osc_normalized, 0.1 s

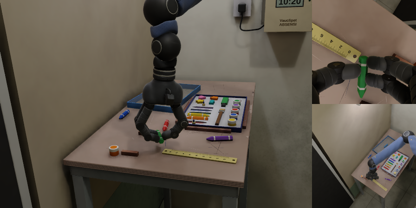R 720 -186 42, 10 4 -99, 89 43 11, 7, tips 0 -16 159, 15 13 160, -15 13 160. Base. Camera 464 623 437, 29 -90 -32, -96 -29 -5

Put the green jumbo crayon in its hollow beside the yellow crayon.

[-0.042, -0.146, 0.013, -0.003, 0.011, 0.132, 1.00, 0.000, 0.000, 0.000, 0.000, 0.000, 0.000, 0.000, 0.000, 0.000, 0.000, 0.000, 0.000]
